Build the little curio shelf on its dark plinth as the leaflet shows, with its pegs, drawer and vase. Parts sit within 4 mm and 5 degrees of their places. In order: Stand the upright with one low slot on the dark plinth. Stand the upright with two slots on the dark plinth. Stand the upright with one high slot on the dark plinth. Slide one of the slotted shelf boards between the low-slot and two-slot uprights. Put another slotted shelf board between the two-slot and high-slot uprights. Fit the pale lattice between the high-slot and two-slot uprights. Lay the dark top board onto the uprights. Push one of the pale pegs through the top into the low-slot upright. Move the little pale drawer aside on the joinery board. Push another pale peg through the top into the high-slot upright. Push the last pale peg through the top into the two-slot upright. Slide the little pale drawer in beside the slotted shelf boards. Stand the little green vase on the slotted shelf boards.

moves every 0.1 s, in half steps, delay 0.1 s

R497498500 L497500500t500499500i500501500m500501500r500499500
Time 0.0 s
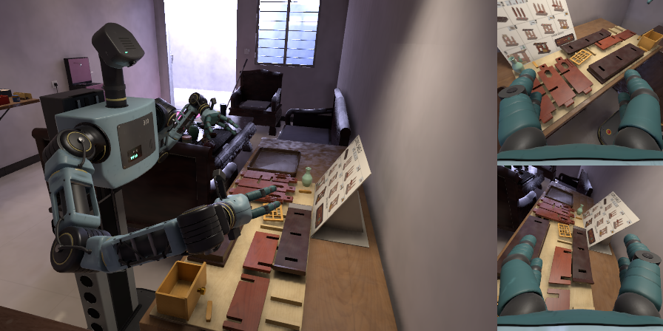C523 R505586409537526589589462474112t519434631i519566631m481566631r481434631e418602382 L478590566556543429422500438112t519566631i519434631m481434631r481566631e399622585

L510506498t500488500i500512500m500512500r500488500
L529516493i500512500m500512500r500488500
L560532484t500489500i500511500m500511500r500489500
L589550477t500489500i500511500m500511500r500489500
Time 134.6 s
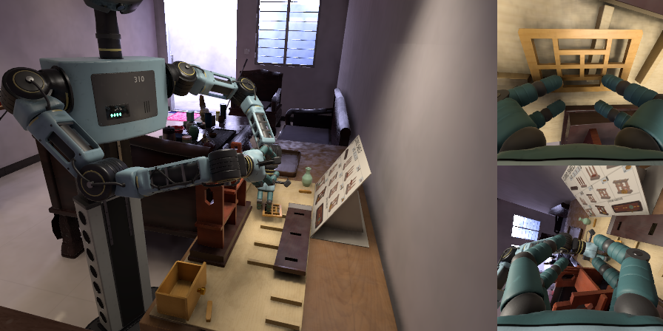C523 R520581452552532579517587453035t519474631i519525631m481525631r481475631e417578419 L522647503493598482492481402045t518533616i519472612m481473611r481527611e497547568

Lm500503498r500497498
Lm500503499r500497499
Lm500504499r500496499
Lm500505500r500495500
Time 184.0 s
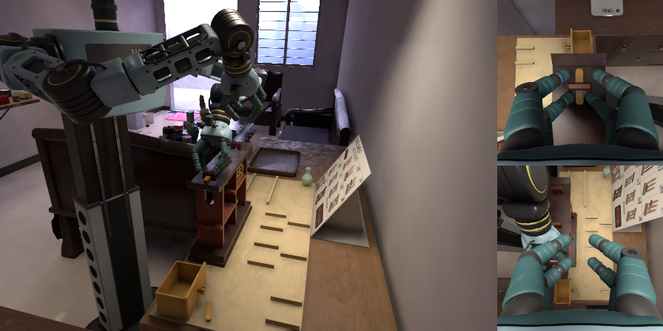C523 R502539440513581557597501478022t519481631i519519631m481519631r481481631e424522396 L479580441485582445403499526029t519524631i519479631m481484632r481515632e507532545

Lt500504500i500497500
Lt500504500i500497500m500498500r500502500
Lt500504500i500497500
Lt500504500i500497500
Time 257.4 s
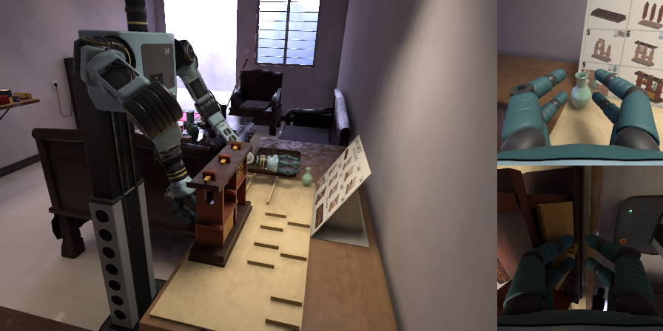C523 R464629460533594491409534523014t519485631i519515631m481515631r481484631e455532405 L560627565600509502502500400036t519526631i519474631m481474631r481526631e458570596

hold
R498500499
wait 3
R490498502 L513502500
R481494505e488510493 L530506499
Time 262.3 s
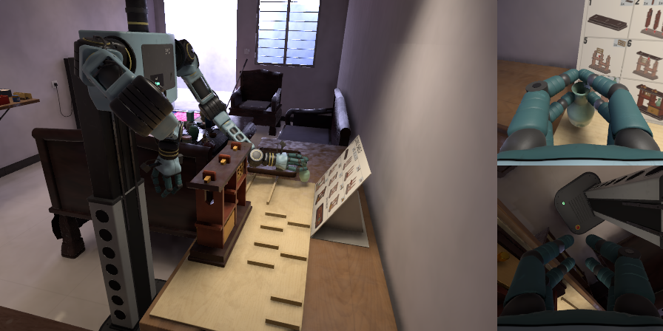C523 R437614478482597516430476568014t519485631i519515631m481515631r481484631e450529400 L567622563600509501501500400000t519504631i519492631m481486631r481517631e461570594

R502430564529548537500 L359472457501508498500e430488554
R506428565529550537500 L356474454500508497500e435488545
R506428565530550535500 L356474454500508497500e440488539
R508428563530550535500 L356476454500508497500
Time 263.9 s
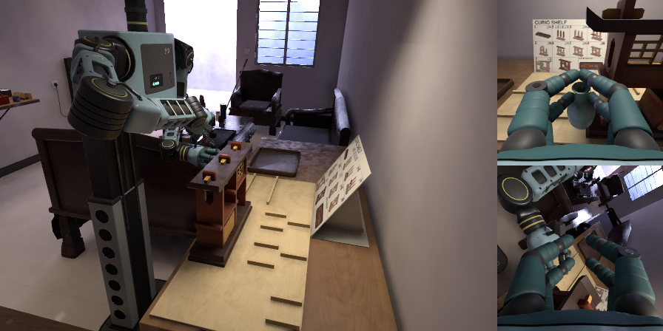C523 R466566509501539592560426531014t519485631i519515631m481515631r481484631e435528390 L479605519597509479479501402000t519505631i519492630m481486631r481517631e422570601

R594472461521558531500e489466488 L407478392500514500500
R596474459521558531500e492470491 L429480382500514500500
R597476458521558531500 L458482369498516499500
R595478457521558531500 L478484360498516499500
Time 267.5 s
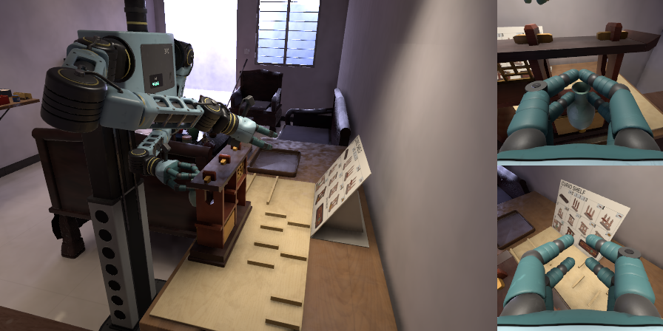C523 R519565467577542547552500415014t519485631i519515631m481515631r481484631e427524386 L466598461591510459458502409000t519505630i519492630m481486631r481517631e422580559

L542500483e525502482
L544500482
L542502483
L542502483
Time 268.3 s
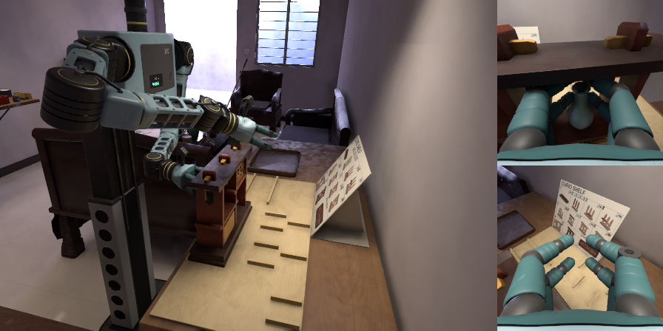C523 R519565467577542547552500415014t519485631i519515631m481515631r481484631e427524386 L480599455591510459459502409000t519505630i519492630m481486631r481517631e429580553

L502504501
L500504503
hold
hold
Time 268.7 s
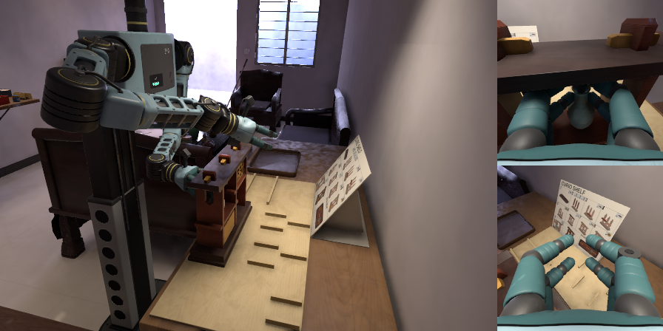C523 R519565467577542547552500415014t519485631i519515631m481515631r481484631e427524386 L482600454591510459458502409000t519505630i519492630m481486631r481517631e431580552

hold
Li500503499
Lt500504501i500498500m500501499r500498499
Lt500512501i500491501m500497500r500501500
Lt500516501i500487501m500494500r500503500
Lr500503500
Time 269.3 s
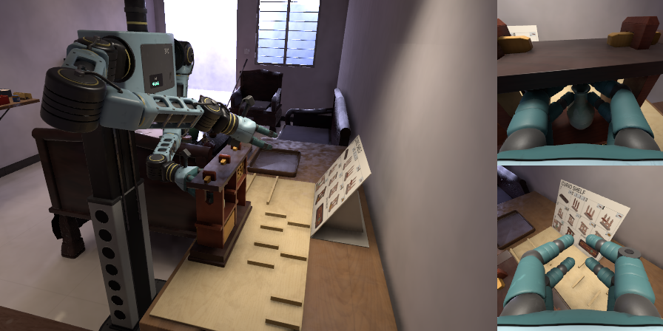C523 R519565467577542547552500415014t519485631i519515631m481515631r481484631e427524386 L482600454591510459458502409004t519509631i519489631m481484631r481517631e431580552

hold
Lt500502500
Li500499500
Lt500499500i500501500
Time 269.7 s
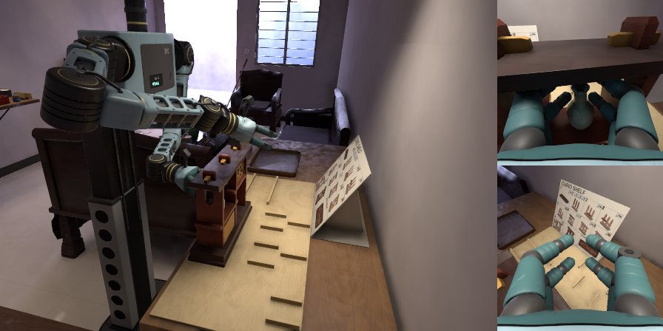C523 R519565467577542547552500415014t519485631i519515631m481515631r481484631e427524386 L482600454591510459458502409025t519521631i519479631m481479631r481520631e431580552

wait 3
L495498503
L485498509
L473498514
L457496521
L443494528
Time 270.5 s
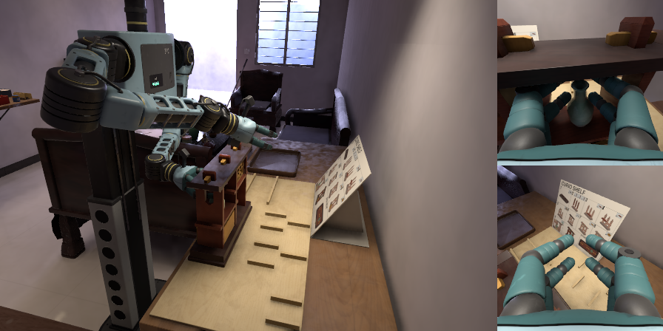C523 R519565466577542547552500415014t519485631i519515631m481515631r481484631e427524386 L480600455591510459458502409025t519520631i519480631m481479631r481520631e430580553

L434494536500502500500
L434494549502504501500
L439490571503510505500e483504584
L447488596506516508500e493498619
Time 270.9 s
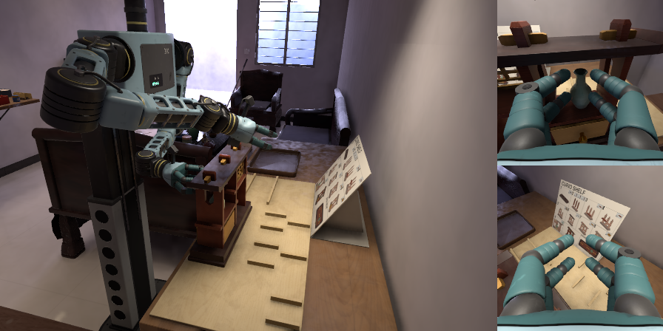C523 R519565466577542547552500415014t519485631i519515631m481515631r481484631e427524386 L470599460590511458457502410025t519520631i519480631m481479631r481520631e425580559

L452486618508522509500e504488646
L459488632510526510500e514472662
L471492639508528512500e530454668
L487498642510530513500e548432669
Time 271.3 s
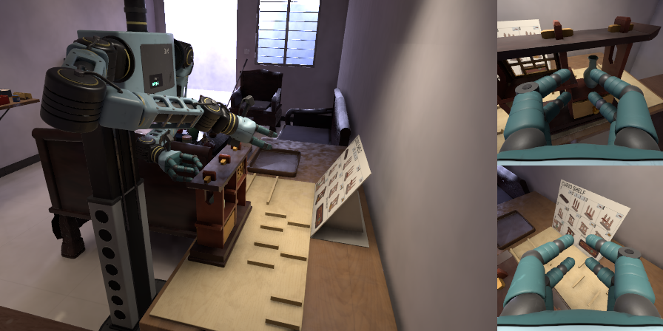C523 R519565467577542547552500415014t519485631i519515631m481515631r481484631e427524386 L461597478583518448446503416025t519520631i519480631m481479631r481520631e425579582

L501504643511530515500e564410664
L514508644513532513500
L528512639513532513500
L541518632513532513500
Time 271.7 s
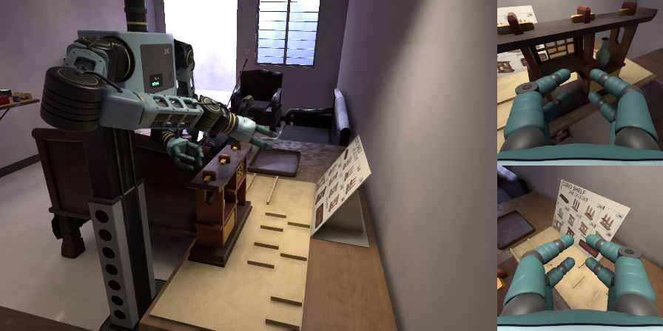C523 R519565467577542547552500415014t519485631i519515631m481515631r481484631e427524386 L460598502570529435431503427025t519520631i519480631m481479631r481520631e434565611

L558526625511530515500
L565530613511528512500
L557526591510522510500
L542520566508516506500
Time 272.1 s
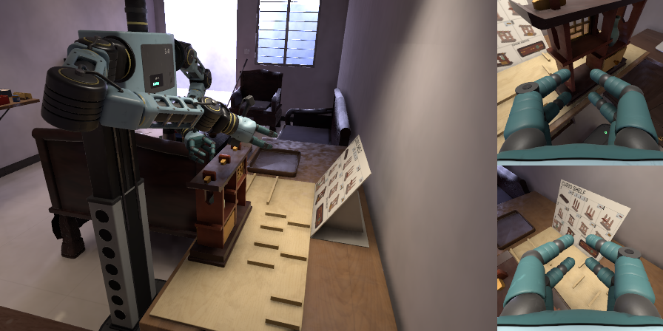C523 R520565467577542547552500415014t519485631i519515631m481515631r481484631e427524386 L468602523554539425419501442025t519520631i519480631m481479631r481520631e448540628

L524510538
hold
hold
hold
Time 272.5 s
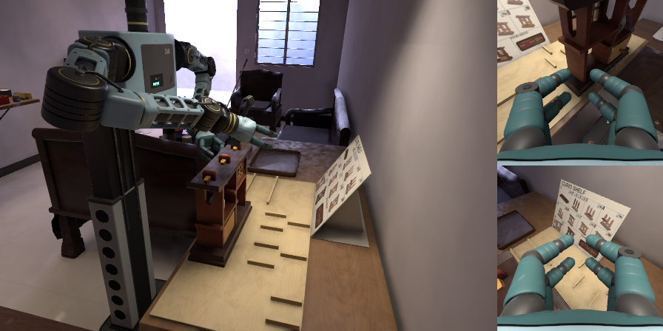C523 R519565467577542547552500415014t519485631i519515631m481515631r481484631e427524386 L473605532547543423414500448025t519520631i519480631m481479631r481520631e451530631

hold
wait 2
L497500497
hold
L497500497
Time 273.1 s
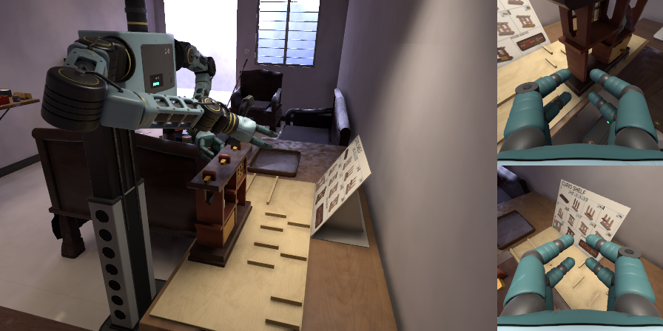C523 R519565467577542547552500415014t519485631i519515631m481515631r481484631e427524386 L473605532547543423415500448025t519520631i519480631m481479631r481520631e451530631

hold
hold
hold
B494500500
B481500500
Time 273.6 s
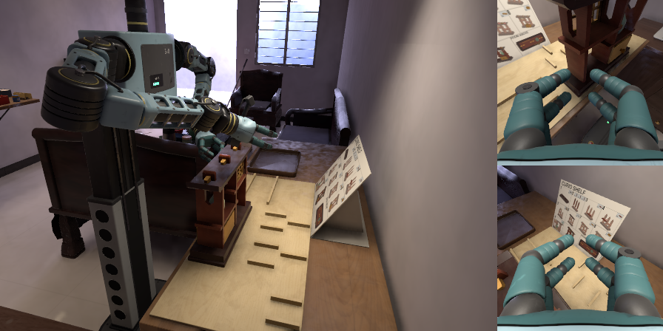C523 R519565467577543547552500415014t519485631i519515631m481515631r481484631e427524386 L473605532547543423415500448025t519520631i519480631m481479631r481520631e451530630

B466500500
R483494504500500497500 B454500501
B448501501
R490496502 B450501500
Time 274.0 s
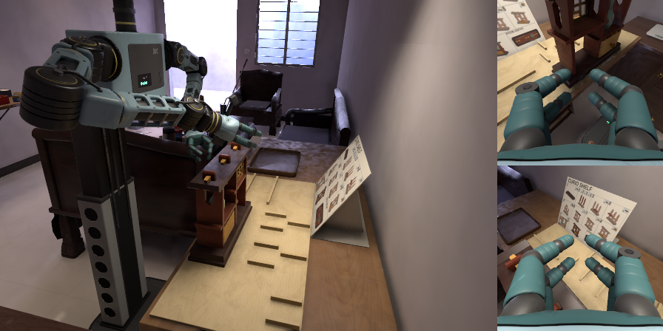C523 R504565471577542547552500415014t519485631i519515631m481515631r481484631e414524389 L458605535547543423415500448025t519520631i519480631m481479631r481520631e438530634

B459500500
B473500500
hold
hold
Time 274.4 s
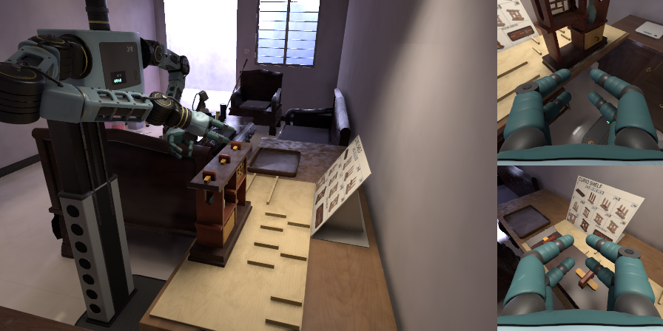C523 R487564475578542547552500415014t519485631i519515631m481515631r481484631e397524394 L441605540548542423415501448025t519520631i519480631m481479631r481520631e421530638

hold
L501500498
hold
hold
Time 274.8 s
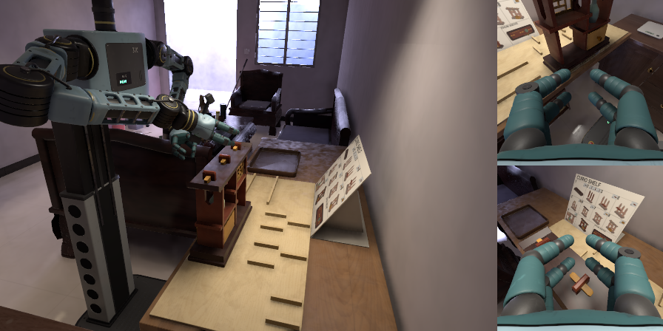C523 R491565474577542547552500415014t519485631i519515631m481515631r481484631e397524394 L445605539547543423415500448025t519520631i519480631m481479631r481520631e421530638

hold
hold
hold
hold
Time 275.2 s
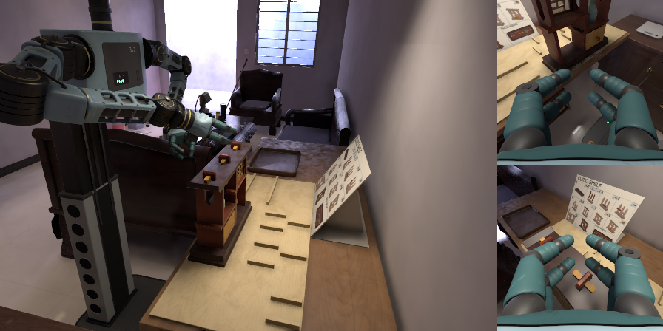C523 R489565475577542547552500415014t519485631i519515631m481515631r481484631e397524394 L443605539547543423415501448025t519520631i519480631m481479631r481520631e421530638

hold
hold
R494496501t500499500i500502500m500502500r500499500
R494488495t500487500i500514500m500514500r500487500
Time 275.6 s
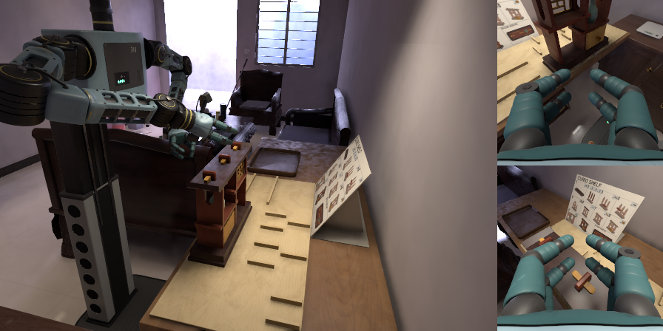C523 R490565475577542547552500415014t519485631i519515631m481515631r481484631e397524394 L443605539547543423415501448025t519520631i519480631m481479631r481520631e421530638

R492478488t500483500i500518500m500518500r500483500
R485458480
R479442472m500508500
R469432462i500503500
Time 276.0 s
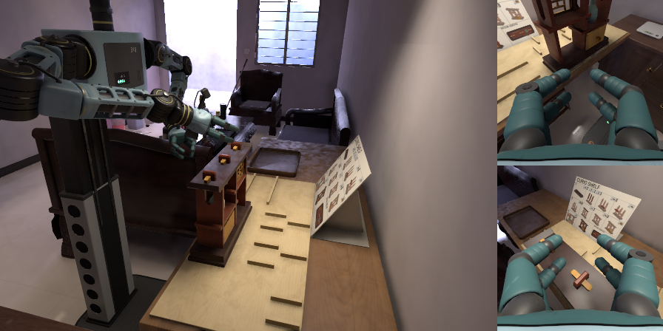C523 R488560472577542547552500415046t519469631i519531631m481531631r481469631e395522393 L444605539547543423415500448025t519520631i519480631m481479631r481520631e421530638

R461432453t500499500
R456432443
R454436439
R461446447
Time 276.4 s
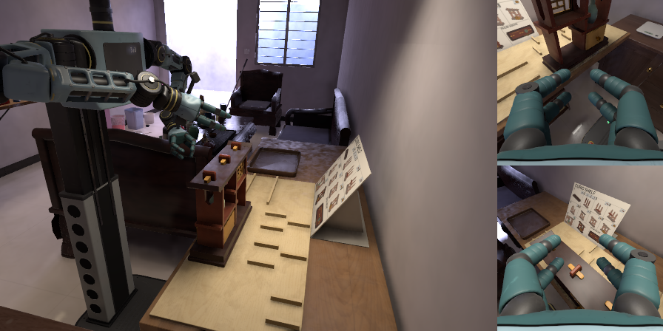C523 R482549464577542547552500415049t519467631i519533631m481533631r481467631e383515390 L443605539547543423415500448025t519520631i519480631m481479631r481520631e421530638

R471460460
R482476478
hold
hold
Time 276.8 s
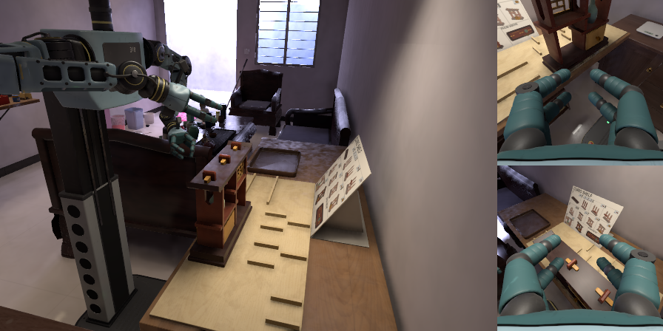C523 R477543457577542547552500415049t519467631i519533631m481533631r481467631e371513390 L443605539547543423415501448025t519520631i519480631m481479631r481520631e421530638

hold
hold
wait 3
R497500497
hold
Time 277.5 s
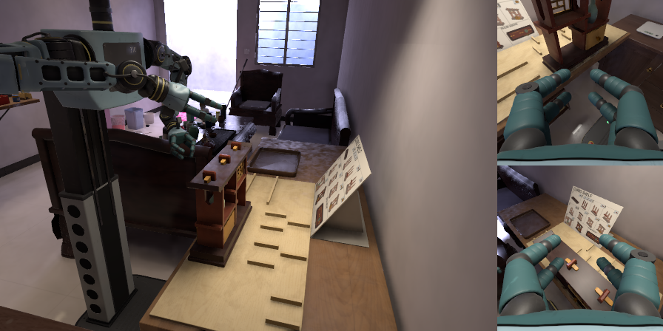C523 R478542457577542547552500415049t519467631i519533631m481533631r481467631e370513390 L443605539547543423415500448025t519520631i519480631m481479631r481520631e421530638

hold
hold
hold
hold
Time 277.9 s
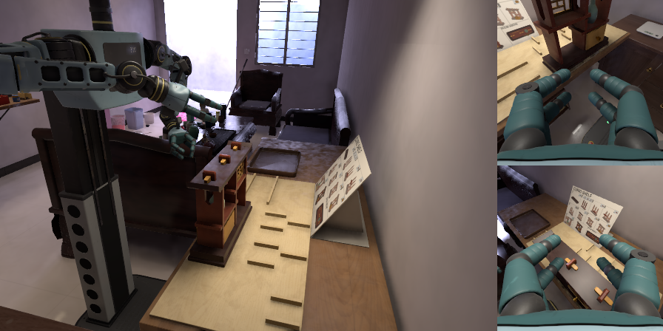C523 R477543457577542547552500415049t519467631i519533631m481533631r481467631e370513390 L444605539547543423415500448025t519520631i519480631m481479631r481520631e421530638

hold
hold
hold
hold
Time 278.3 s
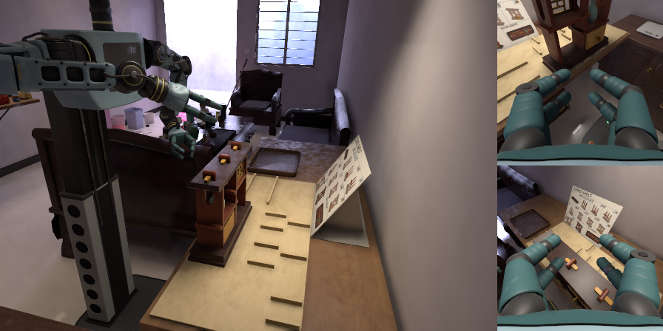C523 R477543457577542547552500415049t519467631i519533631m481533631r481467631e370513390 L444605539547543423415500448025t519520631i519480631m481479631r481520631e421530638

hold
hold
hold
hold
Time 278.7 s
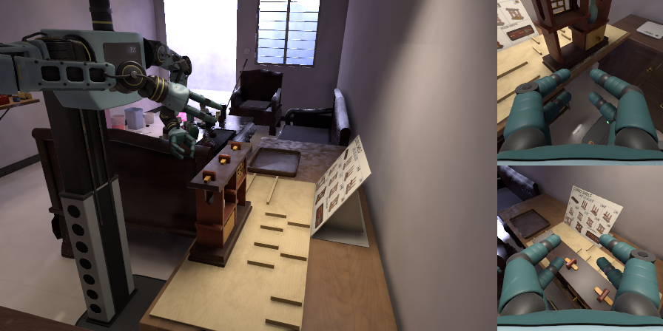C523 R477543457577542547552500415049t519467631i519533631m481533631r481467631e370513390 L444605539547543423415500448025t519520631i519480631m481479631r481520631e421530638

done
